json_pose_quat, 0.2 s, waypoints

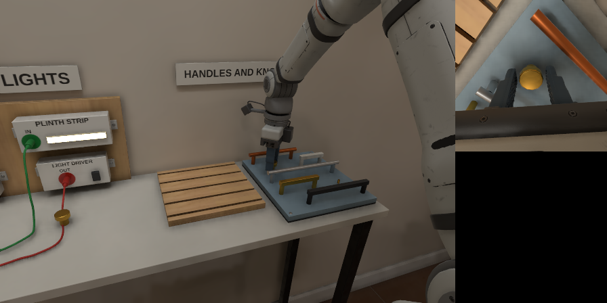R 569 -210 44, 0 0 -100, 49 -87 0, 37. Camera 96 317 412, 71 -55 -43, -60 -80 3
{"arm": {"position": [0.569, -0.210, 0.044], "rotation": [0.001, 0.968, 0.251, 0.000], "gripper": 0.037}}

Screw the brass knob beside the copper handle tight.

{"arm": {"rotation": [0.001, 0.863, 0.505, 0.000]}}
